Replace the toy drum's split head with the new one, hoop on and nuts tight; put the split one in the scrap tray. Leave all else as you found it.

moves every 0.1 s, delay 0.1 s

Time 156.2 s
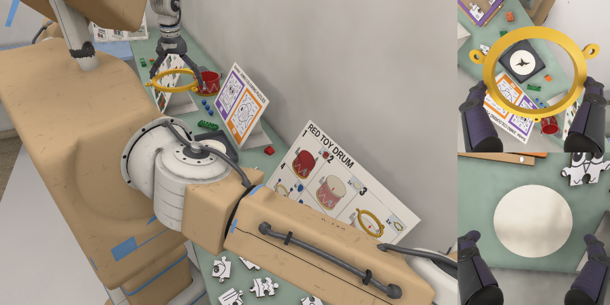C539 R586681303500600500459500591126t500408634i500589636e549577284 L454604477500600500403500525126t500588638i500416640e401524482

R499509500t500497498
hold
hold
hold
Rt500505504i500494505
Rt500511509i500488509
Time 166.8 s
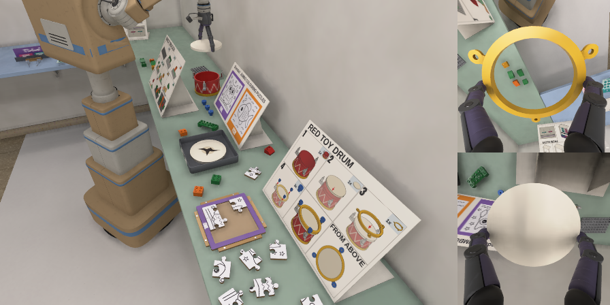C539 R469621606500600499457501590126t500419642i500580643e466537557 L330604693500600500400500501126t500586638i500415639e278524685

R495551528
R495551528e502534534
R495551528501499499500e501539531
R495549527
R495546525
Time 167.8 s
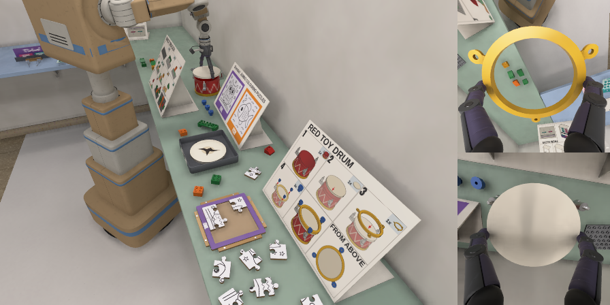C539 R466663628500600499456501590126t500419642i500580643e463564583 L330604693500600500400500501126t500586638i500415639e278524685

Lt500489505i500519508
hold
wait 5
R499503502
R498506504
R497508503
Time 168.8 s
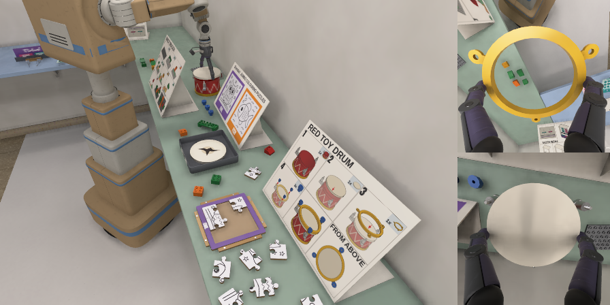C539 R466664629500600500456500590126t500419642i500580643e463564583 L330604693500600500400500501126t500586638i500415639e278524685

R498508500
R499506499
hold
hold
hold
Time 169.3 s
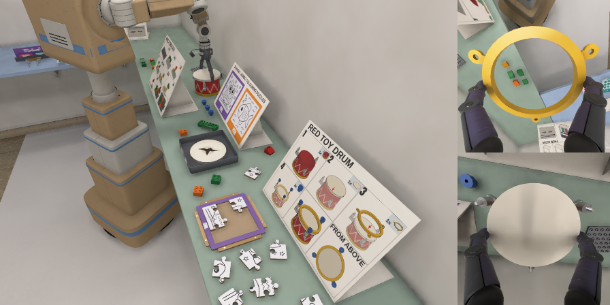C539 R465667630500600500456500590126t500419642i500580643e462566585 L330604693500600500400500501126t500586638i500415639e278524685

R500503499
R500506499
R499509499
R499508499
R500505500
hold
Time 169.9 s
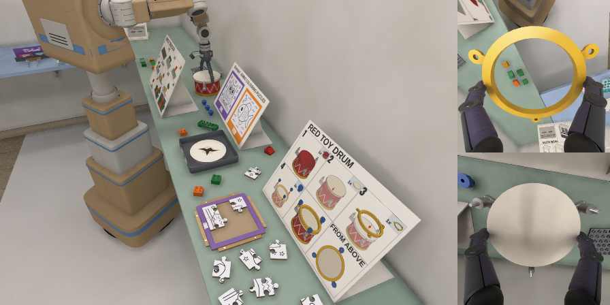C539 R465669630500600500456500590126t500419642i500580643e461568585 L330604693500600500400500501126t500586638i500415639e278524685

R499501499
hold
Rt500510504i500485506
Rt500503501i500495502
Rt500499499i500501499
Rt500497498i500503498
Rt500495497i500505497
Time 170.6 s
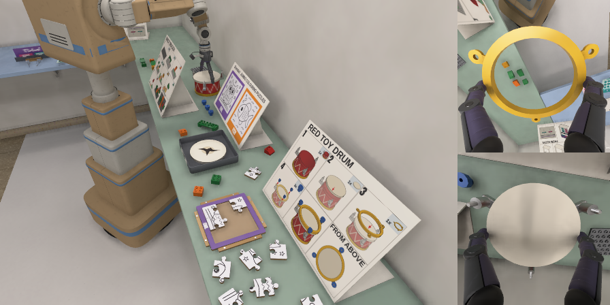C539 R465670630500600500456500590126t500417641i500582642e461569586 L330604693500600500400500501126t500586638i500415639e278524685

Rt500487490i500513490
Rt500489492i500511492
hold
Rt500499499i500503498
hold
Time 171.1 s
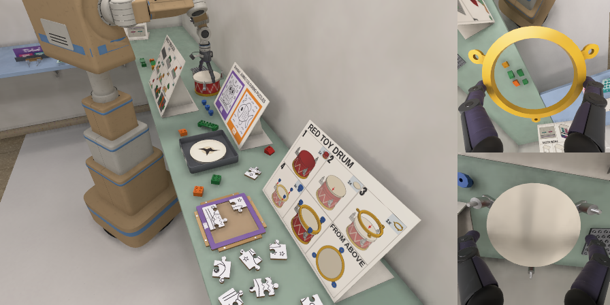C539 R465670630500600500456500590126t500405632i500594634e461569585 L330604693500600500400500501126t500586638i500415639e278524685

R500499499
R500495499
R499489499
R498480498
R496473495
R491462490e506471486
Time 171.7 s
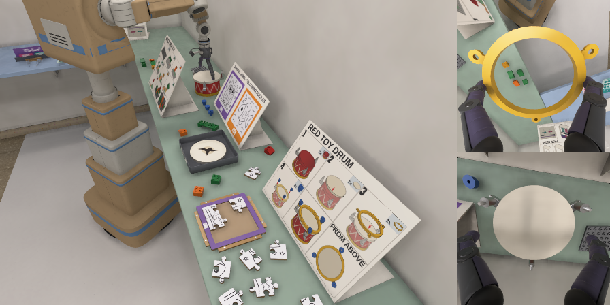C539 R465663629500600500456500590126t500406632i500594634e462566584 L330604693500600500400500501126t500586638i500415639e278524685

R487455484e506465481 Li500520508
R485449481
R484448481
R484447481
R484448480e495462480
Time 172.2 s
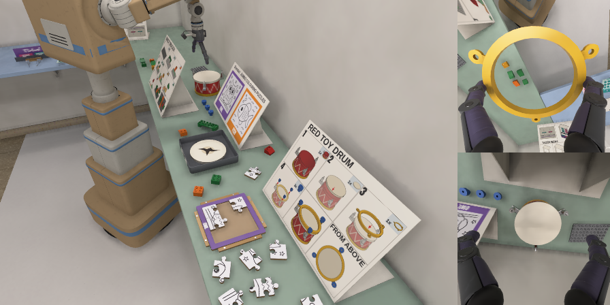C539 R457636621501600501456500590126t500406632i500594634e466547571 L330604693500600500400500501126t500586638i500415639e278524685

R483446480e491458479
R483447480e487458479
R485452482e486465480
R487458484e484467482
R491471489e487476488
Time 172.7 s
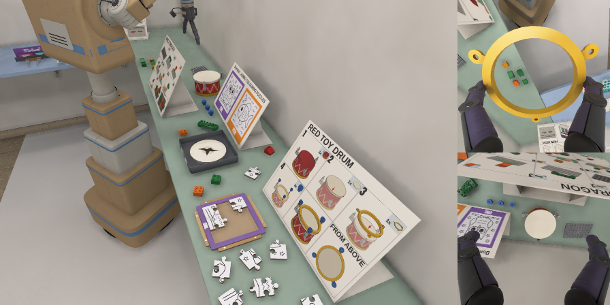C539 R450610611501600501456500590126t500406632i500594634e460527559 L330605693500600500400500501126t500586638i500415639e278524685

R494481493
R497492497
R498498498
hold
hold
hold
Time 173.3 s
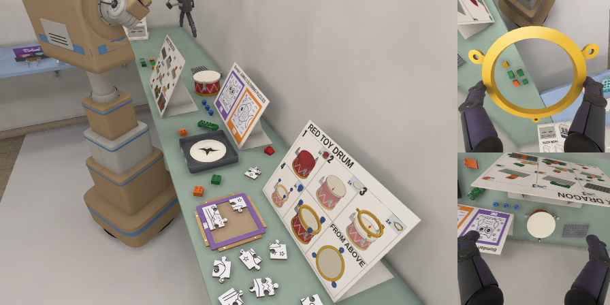C539 R448604610500600500456500590126t500406632i500594634e458523557 L330604693500600500400500501126t500586638i500415639e278524685

B500499496
B500496487
B501493477
B501490469
B501487460
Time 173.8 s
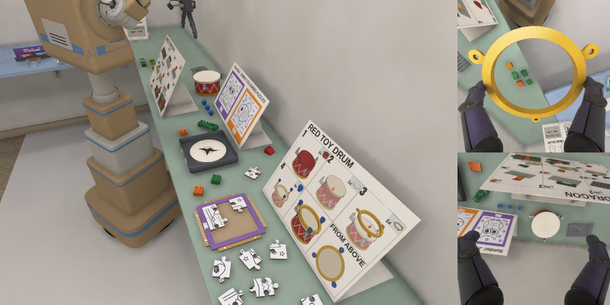C539 R451604604500600500460500592126t500406632i500594634e458523553 L337604692500600500400500506126t500586638i500415639e283524686

B501484452
B500481443
R500501499 B500479437
B501478431
B501476426
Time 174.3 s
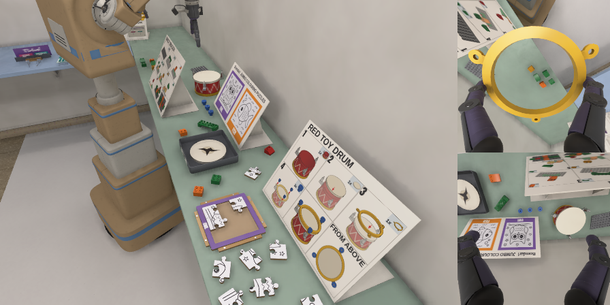C539 R461604576500600500479500598126t500406632i500594634e458523526 L367604685500600500403500525126t500586638i500415639e310524690

B500474420
B500473417
B500473416
B500472416
B500473416
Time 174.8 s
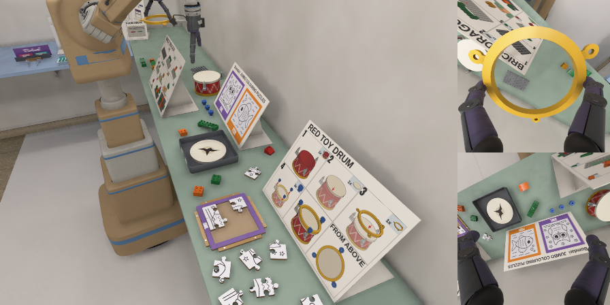C539 R464604528500600500511500599126t500406632i500594634e444523479 L410604661500600500416500555126t500586638i500415639e361524683

B500473416
B500473418
B501475425
B501476427
B500479433
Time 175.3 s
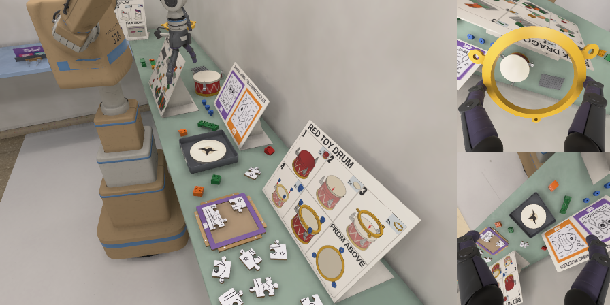C539 R454604486500600500539500592126t500406632i500594634e421523445 L440604629500600500436500576126t500586638i500415639e400524664

B500481441
B501483448
B501485455
B500488464
B500491473
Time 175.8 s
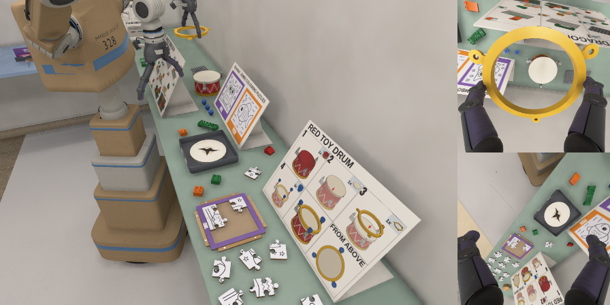C539 R443604463500600500554500584126t500406632i500594634e405523430 L454604607500600500449500586126t500586638i500415639e418524649

B501495483
hold
hold
hold
hold
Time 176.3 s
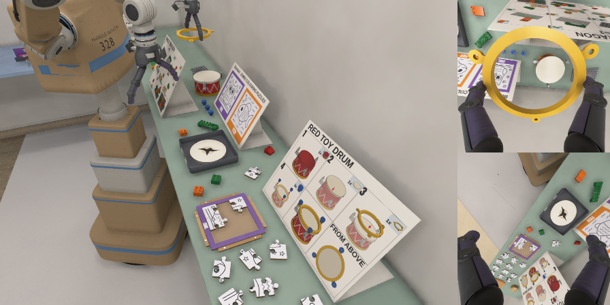C539 R440604458500600500558500582126t500406632i500594634e398523425 L456605602500600500453500588126t500586638i500415639e424524644

hold
L500506503
L502514507
L505527514500501500500
L508538520
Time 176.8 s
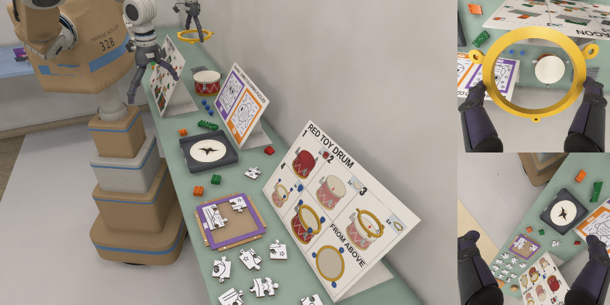C539 R440604458500600500558500582126t500406632i500594634e398523425 L457608603500600500453500588126t500586638i500415639e425525645

L510546525500501499500
L511552528500501499500
L511553528500502499500
L512554529e507537514
L512553529500501499500e505541514
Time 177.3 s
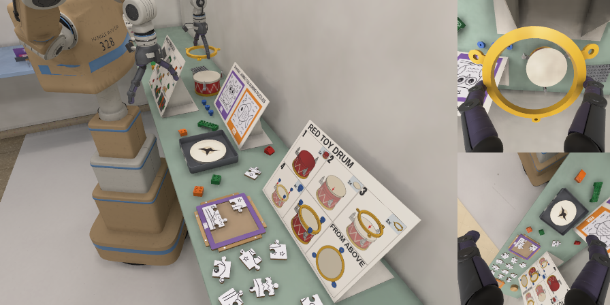C539 R440604458500600500558500582126t500406632i500594634e398523425 L463634617499600500456500590126t500587638i500415639e429540652

L511553529500502499500e503543513
L511549527e503537507
L509543523500501499500e502531504
L506532515e501525502
L503520507e501513500
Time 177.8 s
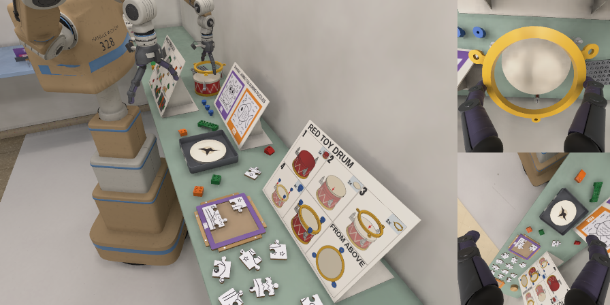C539 R440604458500600500558500582126t500406632i500594634e398523425 L469660631499600500458500591126t500587638i500415639e431562657

L500510502e501505498
hold
hold
hold
hold
hold
